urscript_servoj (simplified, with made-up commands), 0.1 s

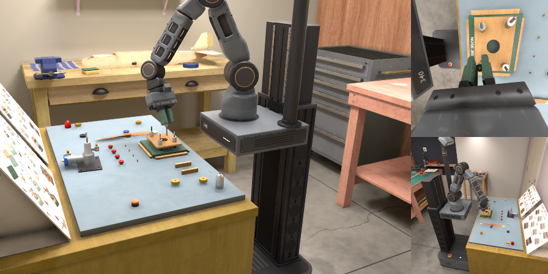R joints 16 17 132 36 50 37, 363 3 109, -8 49 -87, 99 16 0, 12. Torso joints 532. Base. Camera 852 1285 550, -42 -84 -34, -90 44 2
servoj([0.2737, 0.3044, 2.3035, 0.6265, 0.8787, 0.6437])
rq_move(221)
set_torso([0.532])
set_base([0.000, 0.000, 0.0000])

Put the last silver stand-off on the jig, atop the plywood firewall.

servoj([0.2731, 0.3561, 2.3046, 0.6544, 0.8365, 0.6029])
rq_move(254)
set_base([0.000, 0.000, 0.0006])
